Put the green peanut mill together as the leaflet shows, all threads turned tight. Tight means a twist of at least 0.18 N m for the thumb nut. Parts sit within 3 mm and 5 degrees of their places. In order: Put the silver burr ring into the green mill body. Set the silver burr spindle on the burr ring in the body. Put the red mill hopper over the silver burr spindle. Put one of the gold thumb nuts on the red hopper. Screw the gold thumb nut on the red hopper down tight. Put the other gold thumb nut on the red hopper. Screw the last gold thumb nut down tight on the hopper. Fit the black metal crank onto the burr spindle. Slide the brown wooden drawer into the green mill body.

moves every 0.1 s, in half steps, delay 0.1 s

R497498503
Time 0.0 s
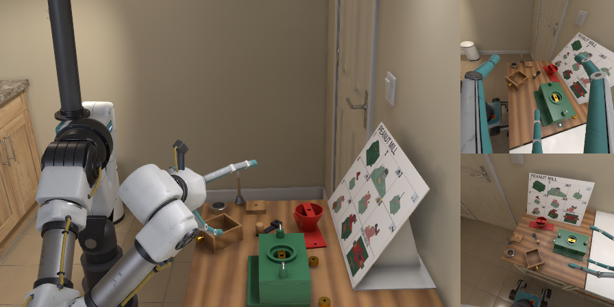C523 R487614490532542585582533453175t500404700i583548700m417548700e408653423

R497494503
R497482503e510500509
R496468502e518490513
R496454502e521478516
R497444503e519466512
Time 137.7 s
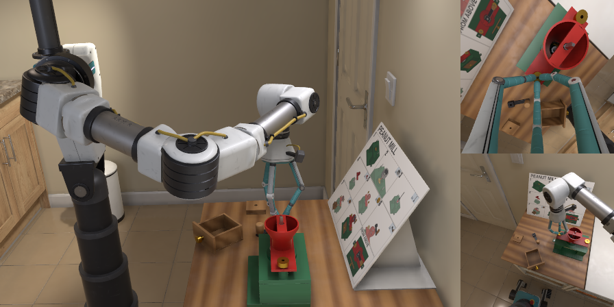C523 R522651520499599484400500502007t500490700i510506699m492504699e478584455

R500514497497626479500m496503503e497498494
R498512496497624479500m495504503
R498512496497624479500t500492502
R497512494496626480500t500497500m493505503e499502499
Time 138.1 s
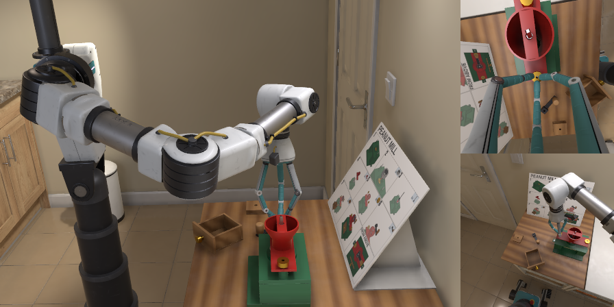C523 R522652520500599484429511570011t500483702i510506699m493504698e478584455

R497512497496626480500t500505498m493504504e500500500
R497512497497626479500t500506498m492505504e497504497
R497512497497626479500i501501501
R497512497499602483500t500502499
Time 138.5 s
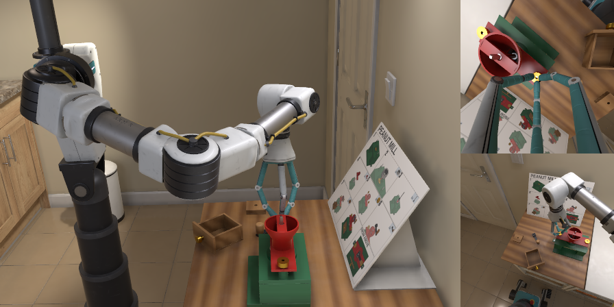C523 R522652520500599483499517599008t500487700i509505698m492504698e478584455

R497512497498562490500i502501502m492506504
Ri502502502
Ri503502503m492506504
hold
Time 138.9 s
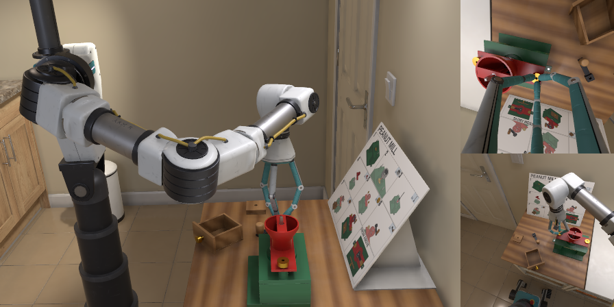C523 R522652520500599483535516592008t500488699i508504698m491505699e478586455

Ri504503503
R500506497m492507504
R500494497i505503503
R500490497499476504500m491506504
R499492499499434513500i505502502m492505503
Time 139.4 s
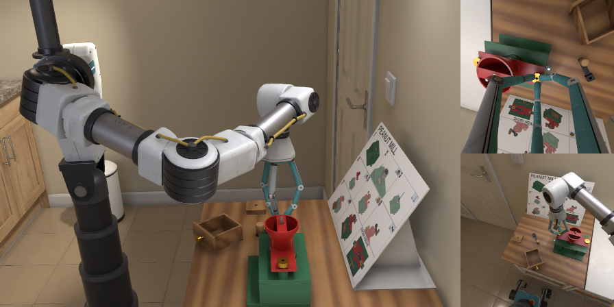C523 R522651520499599483535516592010t500488699i508506700m490507700e478586456

R496494502500396518500m503497498
R496494502501376523500i501500500m507495497
R497496503501370523500i498498498
R499496501501368523500i497498498m503498498
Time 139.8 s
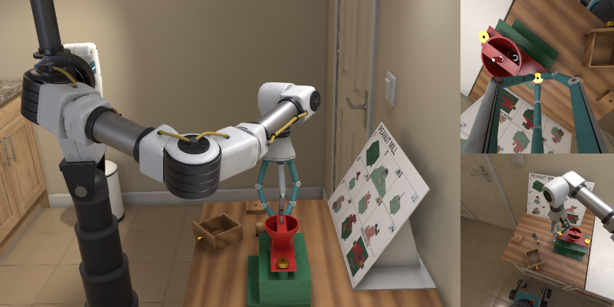C523 R522650519499598483483517597015t500488699i513508702m487508701e478583455

R497498503501368523500
R499498501501368523500
R496498502501368523500
R497498503501368523500
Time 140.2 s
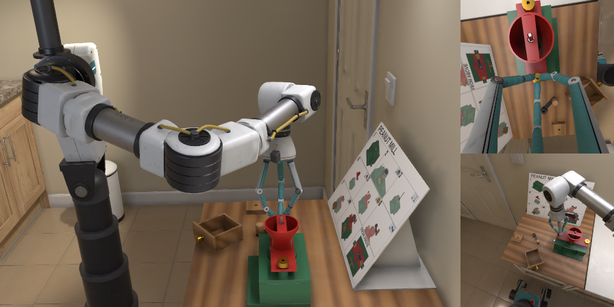C523 R522650519499598483411507545010t500488699i510506700m490506699e479579455

R497498503501368523500
R499498501501368523500
R499498501501368523500
R499496501501368523500
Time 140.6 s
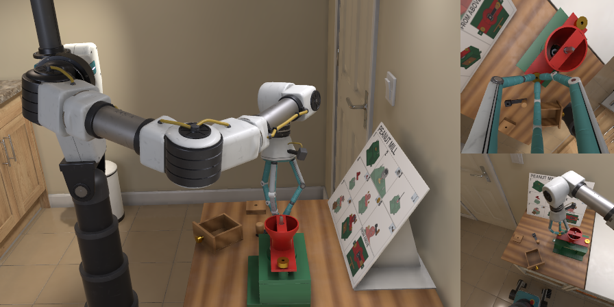C523 R522650519499598483403495476010t500488699i510506700m490506699e479577455

R497496503501368523500
R497498503501368523500
R497498503501368523500
R499498501501368523500
